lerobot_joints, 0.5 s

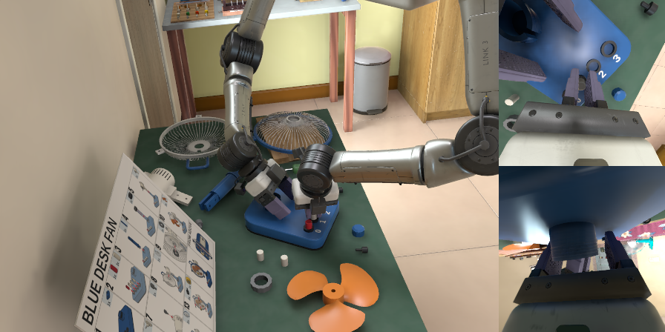R joints 18 19 -63 78 -106 61 93, 301 8 55, -35 62 -71, -87 -49 0, 70. L joints 21 31 -74 97 -130 63 -63, 280 72 62, -19 -32 -93, -86 51 0, 14. Torso joints 569. Base. Camera 898 770 812, -45 -70 -55, -80 59 -9
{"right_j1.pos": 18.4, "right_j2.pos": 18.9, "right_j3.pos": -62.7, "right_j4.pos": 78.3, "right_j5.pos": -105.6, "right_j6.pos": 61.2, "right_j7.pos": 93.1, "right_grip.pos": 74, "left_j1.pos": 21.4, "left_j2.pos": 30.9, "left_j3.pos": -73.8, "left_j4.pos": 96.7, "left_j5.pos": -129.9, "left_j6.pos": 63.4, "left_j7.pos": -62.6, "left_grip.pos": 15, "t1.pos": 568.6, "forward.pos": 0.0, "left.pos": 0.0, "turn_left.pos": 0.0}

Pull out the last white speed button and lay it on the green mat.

{"right_j1.pos": 18.3, "right_j2.pos": 18.3, "right_j3.pos": -62.8, "right_j4.pos": 77.0, "right_j5.pos": -105.8, "right_j6.pos": 60.7, "right_j7.pos": 92.4, "right_grip.pos": 74, "left_j1.pos": 22.4, "left_j2.pos": 32.7, "left_j3.pos": -73.2, "left_j4.pos": 102.3, "left_j5.pos": -129.6, "left_j6.pos": 66.7, "left_j7.pos": -59.6, "left_grip.pos": 0, "t1.pos": 567.8, "forward.pos": 0.0, "left.pos": 0.1, "turn_left.pos": 0.0}
